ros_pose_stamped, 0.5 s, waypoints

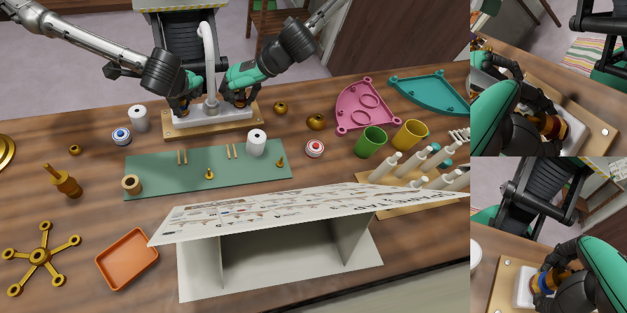R 411 -48 833, 0 0 -100, -94 34 0, 28, tips 16 26 124, 23 69 125, 6 68 124, -10 41 57, -22 41 52. L 409 103 833, 0 0 -100, 42 91 1, 26, tips 13 -25 124, 24 -66 125, 6 -66 125, -9 -40 61, -21 -39 55. Base. Camera 887 -40 1335, -52 15 -84, 22 98 5
right_pose: {position: {x: 0.4112, y: -0.0485, z: 0.8335}, orientation: {x: -0.574, y: 0.819, z: -0.001, w: 0.001}}
right_gripper: {position: 0.0276}
right_thumb: {thumb_x: 0.0162, thumb_y: 0.0257, thumb_z: 0.1238}
right_index: {index_x: 0.0232, index_y: 0.0685, index_z: 0.1245}
right_middle: {middle_x: 0.0062, middle_y: 0.0680, middle_z: 0.1239}
right_ring: {ring_x: -0.0096, ring_y: 0.0408, ring_z: 0.0571}
right_little: {little_x: -0.0216, little_y: 0.0407, little_z: 0.0519}
left_pose: {position: {x: 0.4090, y: 0.1035, z: 0.8335}, orientation: {x: 0.214, y: 0.977, z: 0.002, w: 0.002}}
left_gripper: {position: 0.0259}
left_thumb: {thumb_x: 0.0131, thumb_y: -0.0254, thumb_z: 0.1238}
left_index: {index_x: 0.0236, index_y: -0.0664, index_z: 0.1251}
left_middle: {middle_x: 0.0064, middle_y: -0.0661, middle_z: 0.1247}
left_ring: {ring_x: -0.0095, ring_y: -0.0405, ring_z: 0.0606}
left_little: {little_x: -0.0207, little_y: -0.0390, little_z: 0.0548}
base: {forward: 0.0000, left: 0.0000, turn_left: 0.000}

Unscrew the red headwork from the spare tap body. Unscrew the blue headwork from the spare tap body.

right_pose: {position: {x: 0.4104, y: -0.0478, z: 0.8341}, orientation: {x: -0.840, y: 0.542, z: -0.004, w: -0.003}}
right_gripper: {position: 0.0314}
right_thumb: {thumb_x: 0.0166, thumb_y: 0.0232, thumb_z: 0.1240}
right_index: {index_x: 0.0235, index_y: 0.0701, index_z: 0.1245}
right_middle: {middle_x: 0.0062, middle_y: 0.0693, middle_z: 0.1240}
right_ring: {ring_x: -0.0097, ring_y: 0.0410, ring_z: 0.0570}
right_little: {little_x: -0.0213, little_y: 0.0407, little_z: 0.0520}
left_pose: {position: {x: 0.4090, y: 0.1045, z: 0.8357}, orientation: {x: -0.140, y: 0.990, z: -0.003, w: 0.001}}
left_gripper: {position: 0.0295}
left_thumb: {thumb_x: 0.0133, thumb_y: -0.0229, thumb_z: 0.1240}
left_index: {index_x: 0.0236, index_y: -0.0677, index_z: 0.1252}
left_middle: {middle_x: 0.0064, middle_y: -0.0672, middle_z: 0.1249}
left_ring: {ring_x: -0.0096, ring_y: -0.0405, ring_z: 0.0611}
left_little: {little_x: -0.0208, little_y: -0.0390, little_z: 0.0555}
base: {forward: 0.0000, left: -0.0001, turn_left: 0.000}
